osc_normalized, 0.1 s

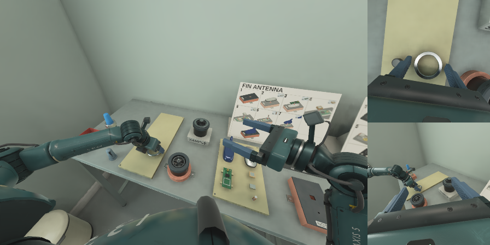R 391 -103 265, 58 79 -19, 81 -59 1, 110. L 460 218 35, 39 -9 -92, -23 -97 0, 84. Base. Camera 113 14 519, 75 12 -65, 16 -99 0

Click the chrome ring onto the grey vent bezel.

[0.000, 0.000, 0.000, 0.000, 0.000, 0.000, -1.00, 0.000, 0.000, 0.000, 0.000, 0.000, 0.000, -0.52, 0.000, 0.000, 0.000]
